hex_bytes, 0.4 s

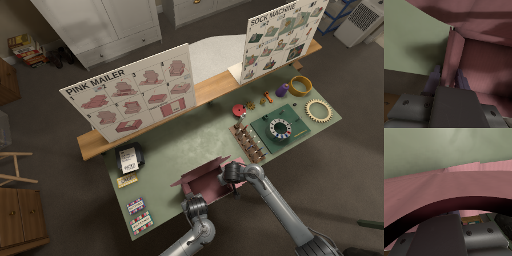R 164 919 96, 0 100 1, 90 0 45, 7. L -8 907 -6, -12 98 13, 90 5 44, 35. Base. Head 0 68. Camera 944, 0 93 38, 100 0 0

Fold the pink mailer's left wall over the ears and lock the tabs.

800800800800800800FFF7FC7B58438E0805829BE6800800800800800
